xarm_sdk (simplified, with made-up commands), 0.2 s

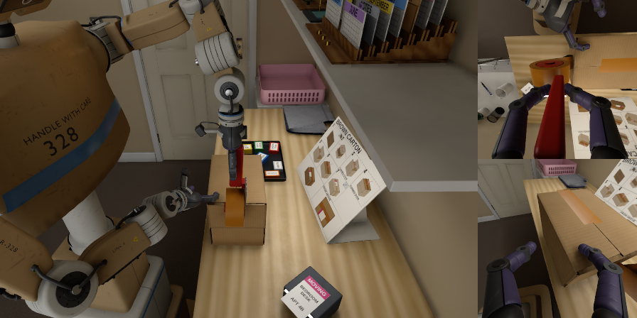R 286 187 215, 19 83 -52, 98 -21 2, 70, tips 0 -43 146, 0 43 147. L 404 107 372, 1 -5 -100, -17 98 -5, 15, tips 0 17 146, 0 -15 146. Base. Camera 529 -497 872, -14 79 -60, 99 16 -2
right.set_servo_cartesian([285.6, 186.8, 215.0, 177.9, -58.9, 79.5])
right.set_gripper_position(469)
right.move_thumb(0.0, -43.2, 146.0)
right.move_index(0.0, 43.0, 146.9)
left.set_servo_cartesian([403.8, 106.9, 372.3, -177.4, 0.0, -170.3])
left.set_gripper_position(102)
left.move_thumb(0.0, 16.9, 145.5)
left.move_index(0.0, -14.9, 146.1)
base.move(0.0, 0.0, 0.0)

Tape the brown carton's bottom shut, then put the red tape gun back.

right.set_servo_cartesian([284.7, 186.1, 208.4, 180.0, -58.1, 77.8])
right.set_gripper_position(468)
right.move_thumb(0.0, -43.3, 146.0)
right.move_index(0.0, 42.9, 147.4)
left.set_servo_cartesian([402.2, 116.9, 373.0, -183.6, -0.1, -170.3])
left.set_gripper_position(0)
left.move_thumb(0.0, -11.0, 131.7)
left.move_index(0.0, 20.9, 123.4)
base.move(0.0, 0.1, 0.0)
